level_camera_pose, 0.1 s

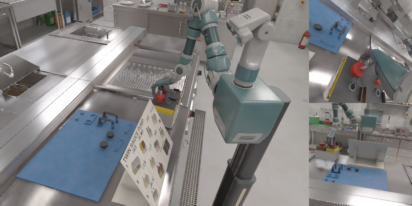R 94 715 1117, 1 100 0, -90 1 44, 61, tips 15 9 124, 23 84 125, 6 85 125, -10 40 65, -21 39 59. Base. Camera 892, 5 57 82, 100 -8 0
R523679529501600500410501544061t500500500i500500500m500500500r500500500l500500500 B500500500

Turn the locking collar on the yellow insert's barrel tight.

R523679529500600499402501522061i500501500r500500501l500500501
